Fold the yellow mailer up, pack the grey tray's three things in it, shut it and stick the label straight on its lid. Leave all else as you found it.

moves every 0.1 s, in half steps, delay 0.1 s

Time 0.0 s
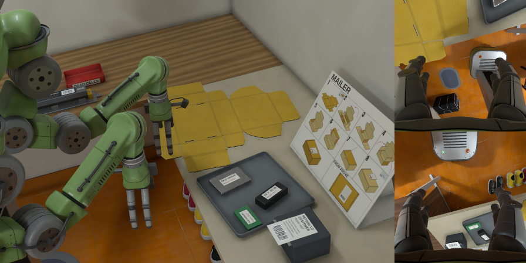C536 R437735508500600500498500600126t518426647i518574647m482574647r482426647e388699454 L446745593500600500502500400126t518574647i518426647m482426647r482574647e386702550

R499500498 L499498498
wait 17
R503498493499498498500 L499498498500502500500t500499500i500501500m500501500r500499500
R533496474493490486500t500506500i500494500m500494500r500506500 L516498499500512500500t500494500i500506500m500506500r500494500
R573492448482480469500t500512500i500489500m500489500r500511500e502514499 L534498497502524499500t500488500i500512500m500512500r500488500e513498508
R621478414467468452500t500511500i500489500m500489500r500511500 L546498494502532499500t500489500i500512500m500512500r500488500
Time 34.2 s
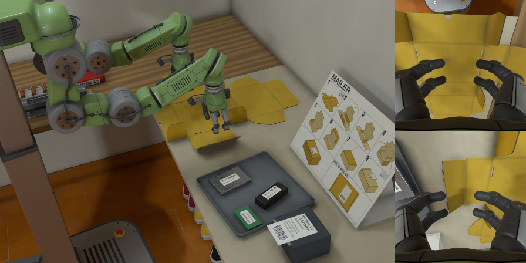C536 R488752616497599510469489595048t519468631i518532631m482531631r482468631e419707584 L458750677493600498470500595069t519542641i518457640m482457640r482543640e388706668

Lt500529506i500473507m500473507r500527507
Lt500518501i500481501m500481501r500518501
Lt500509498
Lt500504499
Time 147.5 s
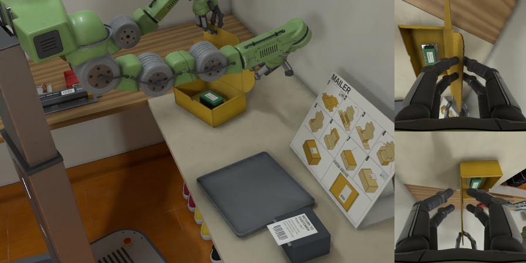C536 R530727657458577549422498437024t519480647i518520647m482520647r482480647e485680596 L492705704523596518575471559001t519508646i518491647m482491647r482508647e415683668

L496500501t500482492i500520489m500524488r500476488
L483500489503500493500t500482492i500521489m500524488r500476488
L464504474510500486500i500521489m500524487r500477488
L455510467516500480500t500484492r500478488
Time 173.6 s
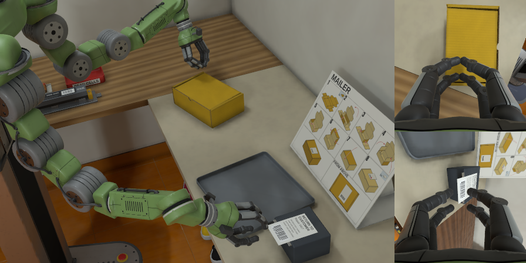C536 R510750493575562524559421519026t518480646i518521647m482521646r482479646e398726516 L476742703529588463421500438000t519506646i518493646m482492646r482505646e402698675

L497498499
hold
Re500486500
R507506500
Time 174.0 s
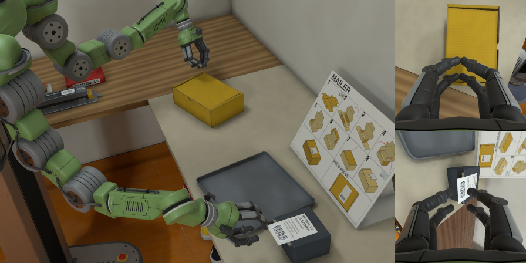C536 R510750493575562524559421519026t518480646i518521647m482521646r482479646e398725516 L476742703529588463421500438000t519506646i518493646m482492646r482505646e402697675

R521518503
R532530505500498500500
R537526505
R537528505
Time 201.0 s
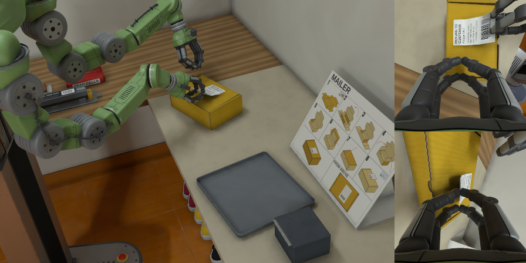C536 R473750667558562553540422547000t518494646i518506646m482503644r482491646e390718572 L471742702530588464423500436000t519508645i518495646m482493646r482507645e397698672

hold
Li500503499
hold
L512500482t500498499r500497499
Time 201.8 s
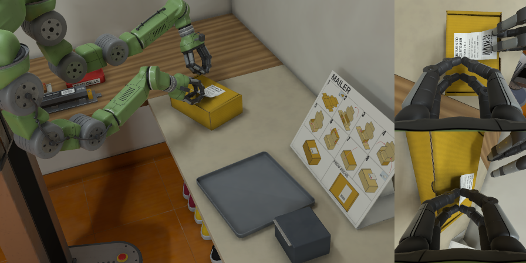C536 R473750666558562553540422547000t518494646i518506646m482503645r482491646e390718572 L482745690530588464423500436000t519508645i518495646m482493646r482506645e402700667

Re501496502 L553520435e528516477
L538526449
L520530468
L506530484
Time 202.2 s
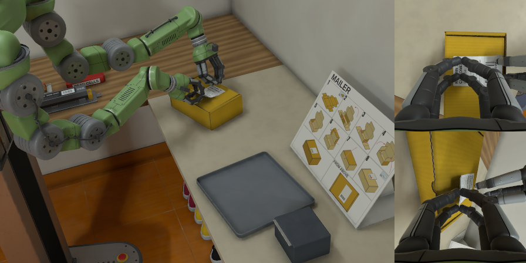C536 R473750666558562553540422547000t518494646i518506646m482503645r482491646e390718572 L491751680530588464423500436000t519508645i518495646m482493646r482506645e406703663

L500528493i500504499r500497499
L498518497
L496512498
Rt500505498i500493497m500497498r500503499
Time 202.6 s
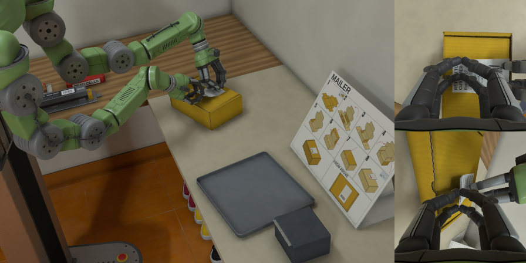C536 R473750666558562553540422547000t518494646i518506646m482503645r482491646e390718572 L491753679531588464423501436000t519508645i518495646m482494645r482507645e406704663

Rt500501500i500499500m500499500r500501500 Li500503498
Rt500499500i500501500m500501500r500499500
Rt500498500i500502500m500502500r500498500
Rt500498500i500502500m500503500r500497500
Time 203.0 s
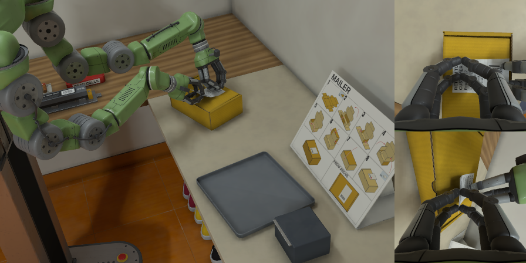C536 R473750666558562553540422547000t518493646i518507646m482504645r482490646e390718572 L491753679531588464423501436000t519508645i518495646m482494645r482507645e406704663

Rt500497500i500503500m500503500r500497500
Rt500493500i500507500m500508501r500493500 Lt500497500
Rt500491500m500508501r500492500
Rt500492500r500492500
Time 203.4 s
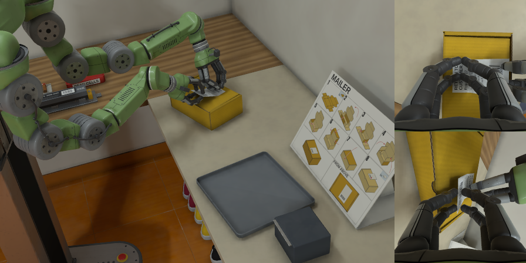C536 R473750666558562553540422547011t518486646i518513646m482511645r482484646e390718572 L491753679531588464423501436000t519508646i518495646m482494645r482507645e406704663

Rt500495500i500503500m500504501r500494500 Lt500498499
hold
Rt500502499i500497499m500498499r500503499
R497496495497500502500t500507498i500491497m500492497r500510497 Lr500497499
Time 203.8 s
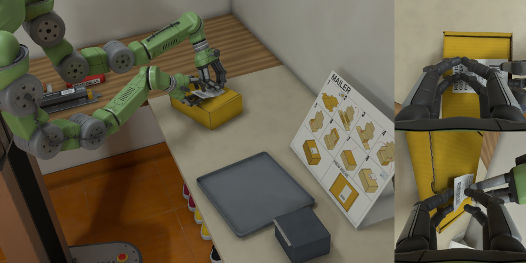C536 R473750667558562553540421547018t518481647i518515646m482514646r482478646e390718572 L491753679531588464423501436000t519508646i518495646m482494645r482507645e406704663

R493494493490500511500t500511496i500486495m500487495r500515495
R489494490487500516500t500509497i500489496r500512496
R488494489483500518500t500497502i500508503m500508503r500498502 Lm500501500
R492492491488500515500i500512504
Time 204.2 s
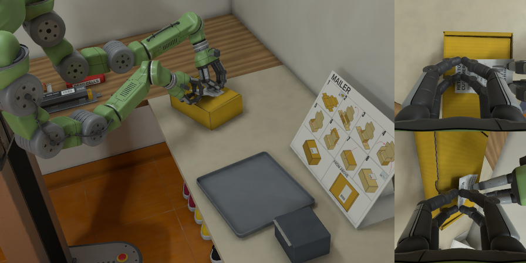C536 R471750665553569548546428552000t518491644i518505643m482505642r482489644e391715573 L491753679531588464423501436000t519508645i518495646m482495645r482507645e406704663

R494494494494500509500t500493503i500513504m500512504r500493503
Rt500497501i500505501m500505501r500495502 Lm500501500r500498500
Rr500497501 Lm500501500
Rt500501500i500499500r500501500 Lm500500499
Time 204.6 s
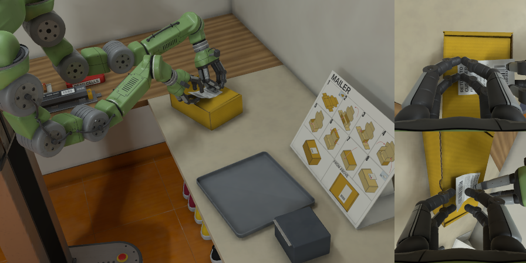C536 R470749664549574545550433556017t518484647i518517647m482516647r482483647e393712575 L491753679531588464423501436000t519508645i518495646m482495645r482507645e406704663

Rr500502499 Lm500500499
R500500500 Lm500501500
R501502502 Lm500501500r500499500
hold
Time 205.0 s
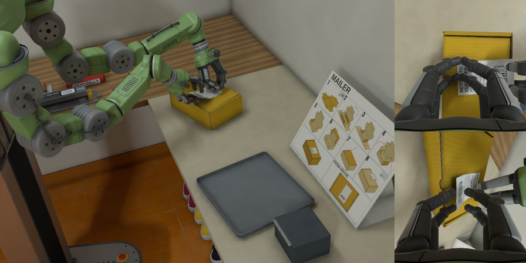C536 R471750665549574545550433556015t518485647i518516647m482516646r482484647e393712575 L491754679531588464423501436000t519508645i518495646m482494644r482506644e406704663

hold
hold
R489496490498500501500
R481494481
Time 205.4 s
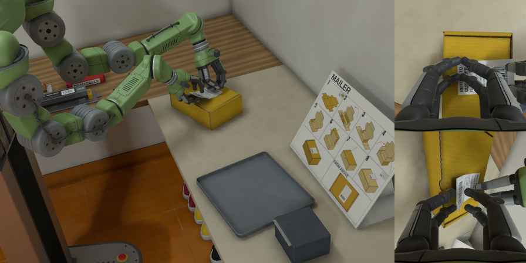C536 R470750664549575545550434556015t518485647i518516647m482516646r482484647e393712575 L491754679531588464423501436000t519508645i518495646m482494644r482507644e406704663

R474494479498500504500 Lm500500501r500499500
R477494479498500504500
R484496487
R494500494
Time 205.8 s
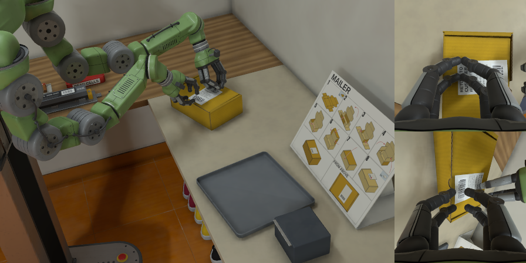C536 R466749661548576544551435557015t518485647i518516647m482516646r482484647e390714572 L491754679531588464423501436000t519508645i518495646m482494644r482507644e406704663

hold
hold
R502484463 L496494498
R508470428 L492480495r500499500
R522464409 L479476483
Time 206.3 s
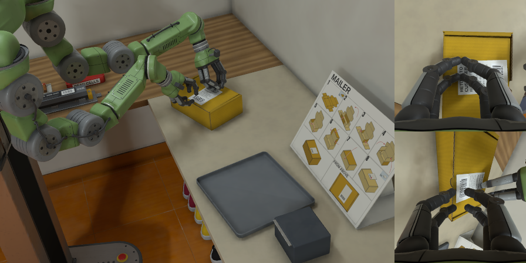C536 R466747656548576544551436557015t518485647i518516647m482516646r482484647e389715567 L491753679530588464423500436000t519508645i518495646m482493645r482507645e405704662

R537464407 L467482471m500501499
R546466406e514504467 L472500475i500504499e483504489
R551466407 L485514488
R553468408 L495522496
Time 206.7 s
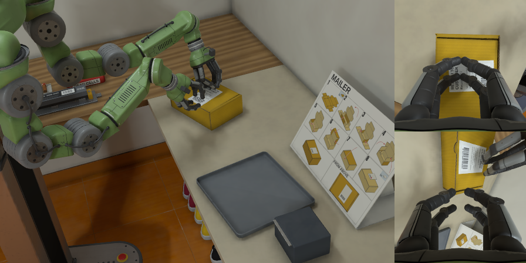C536 R473740639548576544551435557015t518485647i518516647m482516646r482484647e389716561 L486751675530588464423500436000t519508645i518495646m482493645r482507645e401705660

R548472416 L500518500i500504498m500502499r500498499
R530482447e510492486 L500510500m500502500r500498500e503514501
R510492479 L496504498r500497500
L496492498
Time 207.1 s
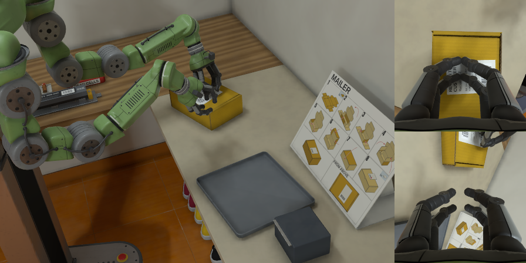C536 R483735623547576544551435557015t518485647i518516647m482516646r482484647e392715555 L486754675530588464423500436000t519508646i518495646m482494644r482507644e401707659

L495480496m500502500
L480476484
L464484471
R495496496500500500500 L470500472t500500501i500499501m500499501r500501501
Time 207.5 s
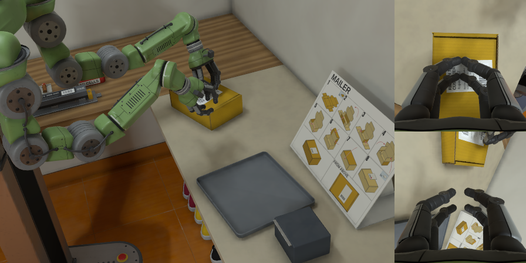C536 R483735623547576544551436557015t518485647i518516647m482516646r482484647e392714555 L484751674530588464423500436000t519508646i518495646m482493645r482507645e397708657

L484514487
L495522496
L500522500m500499500r500501500
Lt500489494i500518490m500516491r500484491
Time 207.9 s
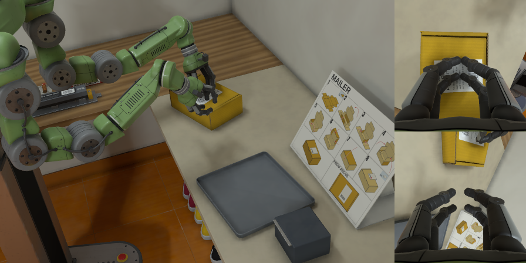C536 R483735622547576544551436557015t518485647i518516647m482516646r482484647e393714556 L481753671530588464423500436000t519508647i518494647m482492646r482508646e395709656

R499500498 Lt500477485i500534475m500531479r500467478
L498492497t500474482i500538470m500535474r500464473
L495478496t500482488i500529480m500526483r500473483
L479474483t500489493i500520488m500517490r500483490
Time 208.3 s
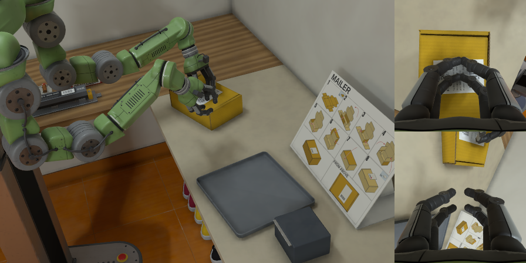C536 R483735623547577544551436557015t518485647i518516647m482516646r482484647e393714556 L481753671530588464423500436000t519506644i518496645m482495644r482505644e395709656

L463484469t500497497i500510494m500507496r500492496
L468500473t500503501i500499500m500497501r500502501
L484514487t500502500
L495522496r500502500
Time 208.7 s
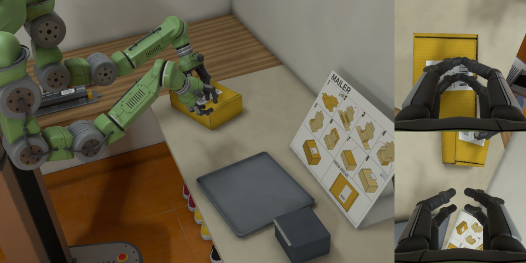C536 R483735622547576544551436557015t518485647i518516647m482516646r482484647e393714556 L475751666530588464423500436000t519509645i518496645m482493644r482507645e390711652

L500520500
L500512500t500488493i500517489m500517490r500483490
Lt500477485i500532475m500531478r500467477
Lt500474482i500535470m500535473r500464472
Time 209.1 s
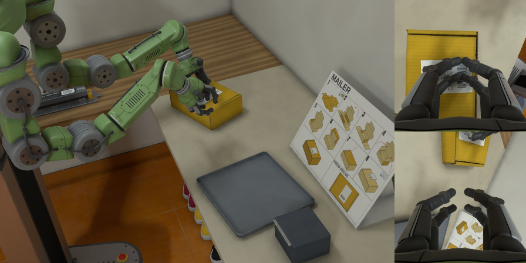C536 R483735623547577544551436557015t518485647i518516647m482516646r482484647e393714556 L476754666530588464423500436000t519508643i518497644m482495643r482506643e390711652

Lt500482488i500527480m500526482r500473481
Lt500489493i500518488m500518489r500482489
Lt500496497i500509495m500508495r500491495
Lt500502501i500499501m500499501r500501501
Lt500505502i500495503m500495503r500504503
Lm500495502r500504502
R498498497 Lt500497498i500505497m500503498r500496498
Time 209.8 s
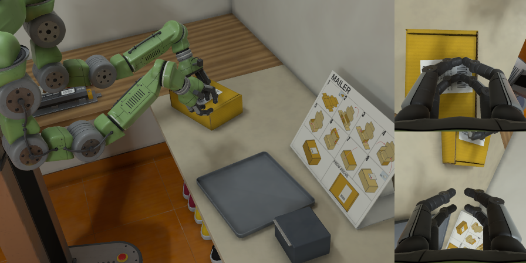C536 R483735623547576544551436557015t518485647i518516647m482516646r482484647e393714556 L476754667530588464423500436000t519511644i518495645m482493643r482507643e390711652

R498498497 Lt499482490i500525483m500521486r500479485
Lt499470481i500538468m500534472r500466471
Lt500475484i500533473m500531475r500469475
Lt500482489i500526481m500523484r500477484
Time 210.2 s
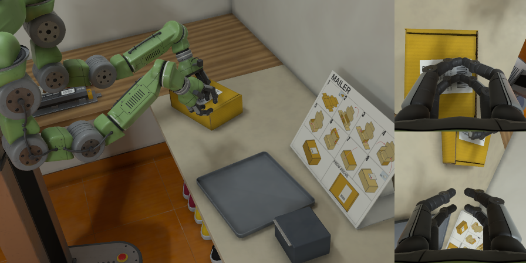C536 R483735622547577544551436557015t518485647i518516647m482516646r482484647e393714555 L476755666530588464423500436000t518507642i518498642m482495640r482504640e390712652

Lt500489494i500518489m500515492r500485492
Re499490498 L499494498t500496498i500509496m500507498r500494498e500488500
L499480498t500503501i500499501m500498502r500502502e503484501
L498464504t500505502i500495503m500494504r500506504
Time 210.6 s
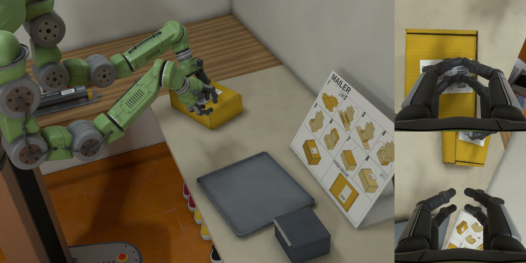C536 R483734622547576544551436557015t518485647i518516647m482516646r482484647e392713555 L476753666530588464423500436000t518509642i518497643m482494642r482506642e390710652

L490448525r500505503
L484438549m500498502r500502502
L477448567t500487494i500518489m500520490r500481490
L470464579t500474485i500535474m500536475r500464475
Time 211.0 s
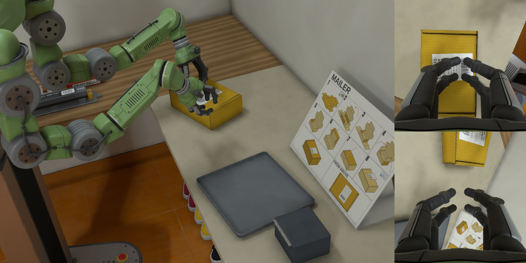C536 R483735622547577544551436557015t518485647i518516647m482516646r482484647e392713555 L473744674530588464423500436003t518512644i518493645m482490645r482510645e391706655

L468470583t500471481i500538467m500539469r500461469
L468470583t500479487i500529478m500529479r500470479
L468468583t500486492i500521486m500521487r500479487
L473472575t500493496i500513493m500512493r500488493
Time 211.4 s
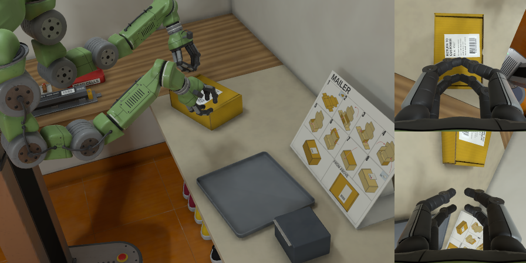C536 R483735622547577544551436557015t518485647i518516647m482516646r482484647e392713555 L466736694530588464423500436000t518507642i518497643m482495642r482505642e392698666

L483482544t500500499i500504499m500503499r500497499
Lt500506502i500495503m500495502r500505502
L496498498m500495502r500505502
Li500496502
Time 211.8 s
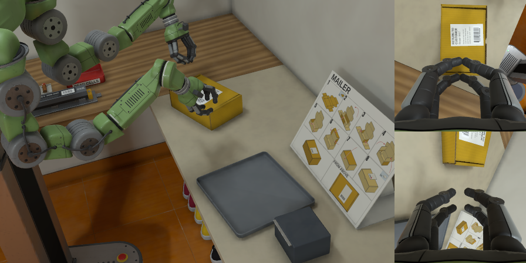C536 R483735623547577544551436557015t518485647i518516647m482516646r482484647e392713555 L464735700530588464423500436000t518511643i518496644m482492643r482507643e392695669

Lt500487494i500518489m500517490r500483490
Lt500473485i500535474m500534476r500466476
L499498498t500471481i500538467m500538470r500462469
Lt500477486i500531475m500531478r500469477
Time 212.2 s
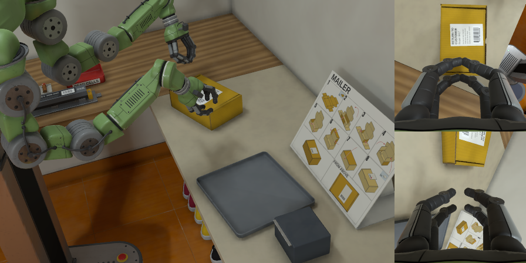C536 R483735622547577544551436557015t518485647i518516647m482516646r482484647e392713555 L464735700530588464423500436000t518507642i518498643m482495641r482504641e392695669

Lt500484490i500524483m500523485r500477485
Lt500491495i500516490m500515492r500485492
Lt500498499i500507497m500506498r500494498
Lt500504502i500497502m500496503r500504503
Lt500505502i500495503m500494503r500506503
hold
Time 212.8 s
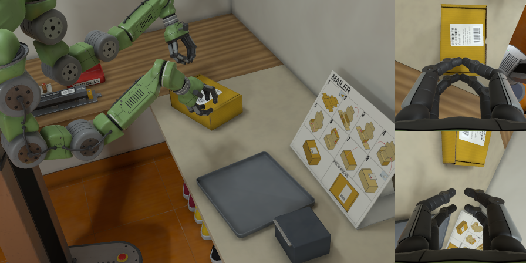C536 R483735622547577544551436557015t518485647i518516647m482516646r482484647e392713555 L464735700530588464423500436000t518511643i518495644m482492644r482508644e392695669

Lt500492496i500512494m500511494r500489494
Lt500477488i500531478m500530480r500470480
Lt500469481i500540466m500540469r500460468
Lt500477487i500531476m500530479r500470479
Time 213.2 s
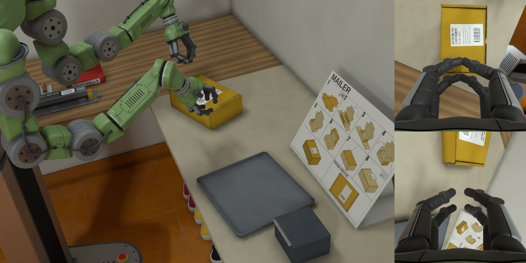C536 R483735622547577544551436557015t518485647i518516647m482516646r482484647e392713555 L464735700530588464423500436000t518508642i518498643m482495641r482505642e392695669

Lt500485491i500523484m500522487r500478486
Lt500492495i500515491m500513493r500487493
Lt500499499i500505498m500504499r500496499
Lt500505502i500496502m500494503r500505503
Lt500505502r500505503
hold
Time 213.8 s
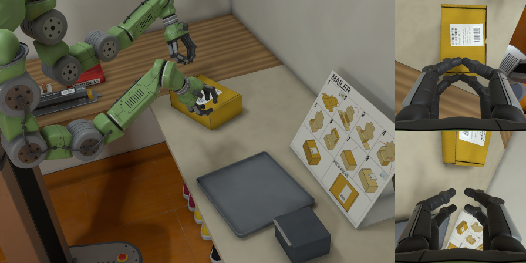C536 R483735622547577544551436557015t518485647i518516647m482516646r482484647e392713555 L464735700530588464423500436000t518511644i518495645m482491644r482508644e392695669

Lt500495498i500507497m500507497r500493497
Lt500480490i500526484m500526485r500474484
Lt500469481i500539468m500540470r500461469
Lt500474484i500534472m500534475r500466474
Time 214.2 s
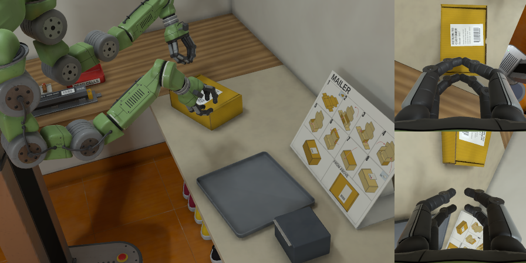C536 R483735622547577544551436557015t518485647i518516647m482516646r482484647e392713555 L464735700530588464423500436000t518507643i518498643m482495642r482505642e392695669

Lt500482489i500526481m500525483r500475483
Lt500489493i500518488m500516490r500483490
Lt500496497i500509495m500507496r500492496
Lt500503500i500500501m500498501r500502501
Lt500505502i500496503m500495503r500505503
Li500496502m500495502r500505502
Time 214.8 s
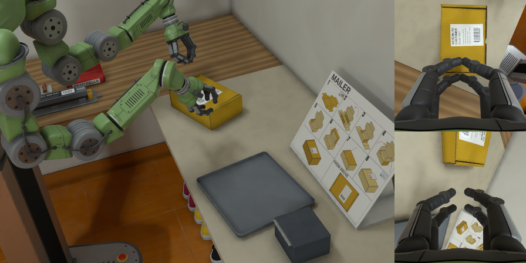C536 R483735622547577544551436557015t518485647i518516647m482516646r482484647e392713555 L464735700530588464423500436000t518511643i518496644m482492643r482507643e392695669

Lt500498499i500503498m500502499r500497499
Lt500483491i500523485m500523486r500477486
Lt500471482i500537469m500538472r500462471
hold
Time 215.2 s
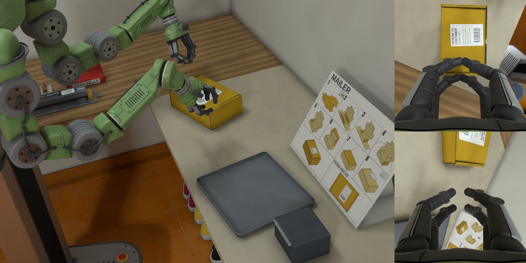C536 R483735622547577544551436557015t518485647i518516647m482516646r482484647e392713555 L464735700530588464423500436000t518508642i518498643m482495642r482505642e392695669

Lt500481489i500527481m500526483r500474482
Lt500488493i500519488m500517490r500482489
Lt500495497i500510495m500508496r500491496
Lt500502500i500500501m500499500r500501500
Lt500505502i500495503m500494503r500506503
hold
Lt500498499i500502498m500502499r500498499
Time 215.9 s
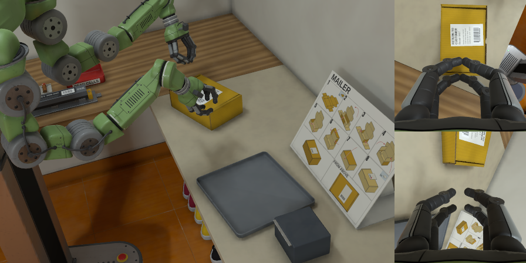C536 R483735622547577544551436557015t518485647i518516647m482516646r482484647e392713555 L464735700530588464423500436000t518511643i518495645m482491643r482508643e392695669

Lt500483491i500523485m500523487r500477486
Lt500471482i500537469m500538471r500462471
Li500534472m500534474
Lt500482489i500527481m500526483r500474483
